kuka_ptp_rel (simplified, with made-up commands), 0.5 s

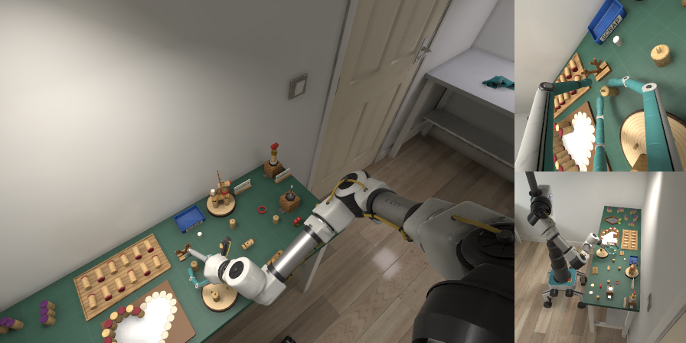R joints 48 31 -105 101 -11 -63 -82, 572 6 55, 74 17 -66, -64 -15 -75, 38, tips 0 -25 200, 22 13 200, -22 13 200. Torso joints 510. Base. Camera 163 111 940, 46 -46 -76, -70 -71 0

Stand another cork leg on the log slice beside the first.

PTP_REL {A1 -0.12, A2 -0.18, A3 0.01, A4 -0.42, A5 -0.10, A6 0.21, A7 0.10}
GRIP(33.0)
SET_index({index_x -4.0, index_y -1.8, index_z 0.2})
SET_middle({middle_x 4.1, middle_y -2.0, middle_z 0.0})
